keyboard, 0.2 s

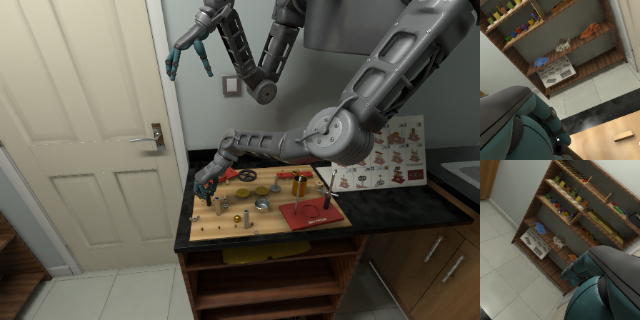R -152 123 722, 0 100 0, -94 0 -34, 96, tips 15 -12 123, 21 106 124, 4 106 125, -13 107 122. L -126 515 623, 0 100 1, 94 0 35, 10, tips 15 -35 123, 23 -60 125, 6 -60 124, -10 -41 58. Base. Camera 1465, -1 51 86, 100 2 0

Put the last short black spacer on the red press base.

L> d11 r37 s1 e2 x10 thumb 0 -1 0 index 1 0 -1 ring 0 -1 -1
